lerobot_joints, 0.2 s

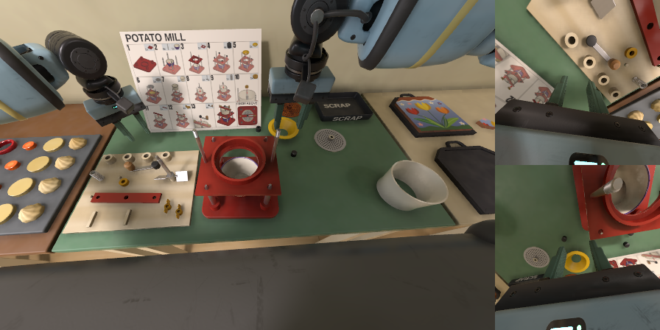R joints 136 31 -97 101 -75 90 -110, 491 -123 176, 0 0 -100, 2 100 0, 45. L joints 123 48 -94 88 93 -89 76, 567 297 95, 0 -1 -100, -58 81 -1, 36. Torso joints 383. Base. Head -4 56. Camera 194 -5 452, 55 -4 -83, -7 -100 0
{"right_j1.pos": 136.4, "right_j2.pos": 31.3, "right_j3.pos": -97.1, "right_j4.pos": 101.5, "right_j5.pos": -74.7, "right_j6.pos": 89.5, "right_j7.pos": -110.0, "right_grip.pos": 41, "left_j1.pos": 122.6, "left_j2.pos": 47.6, "left_j3.pos": -94.0, "left_j4.pos": 88.5, "left_j5.pos": 93.1, "left_j6.pos": -88.5, "left_j7.pos": 76.2, "left_grip.pos": 33, "t1.pos": 382.5, "forward.pos": 0.0, "left.pos": 0.0, "turn_left.pos": 0.0, "pan.pos": -3.7, "tilt.pos": 56.4}

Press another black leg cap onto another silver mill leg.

{"right_j1.pos": 133.9, "right_j2.pos": 34.9, "right_j3.pos": -100.2, "right_j4.pos": 101.1, "right_j5.pos": -78.8, "right_j6.pos": 86.8, "right_j7.pos": -114.8, "right_grip.pos": 34, "left_j1.pos": 122.8, "left_j2.pos": 47.6, "left_j3.pos": -93.9, "left_j4.pos": 88.5, "left_j5.pos": 93.2, "left_j6.pos": -88.7, "left_j7.pos": 76.2, "left_grip.pos": 33, "t1.pos": 381.1, "forward.pos": 0.0, "left.pos": 0.0, "turn_left.pos": 0.0, "pan.pos": -3.7, "tilt.pos": 56.3}
